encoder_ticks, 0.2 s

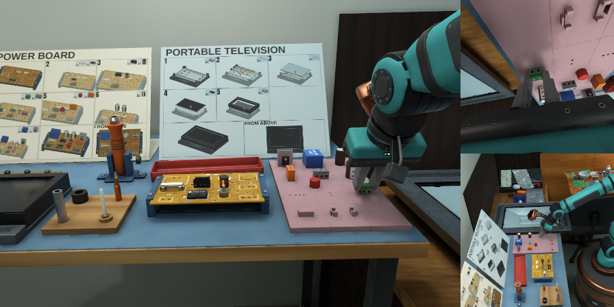R joints 1 -13 129 -6 34 10, 596 -20 23, 49 -6 -87, 13 99 0, 19. Camera 59 294 283, 94 -12 -33, -13 -99 -2
2057,1902,3517,1983,2436,2167,19

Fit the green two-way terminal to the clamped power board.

2056,1898,3509,1983,2449,2167,11
